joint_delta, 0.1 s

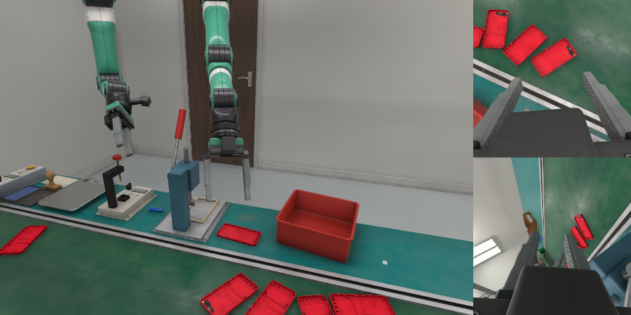R joints -15 -13 111 -8 -37 123, 404 -113 1039, 86 14 -49, -51 34 -79, 33. L joints -7 39 35 0 -40 7, 572 129 957, 57 -7 -82, -2 -100 7, 80. Torso joints 466. Base. Camera 1129 18 1274, -91 21 -36, 23 97 0

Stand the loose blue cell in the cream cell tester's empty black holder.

R494527401551460503500 L500500500501500499500 B500500500
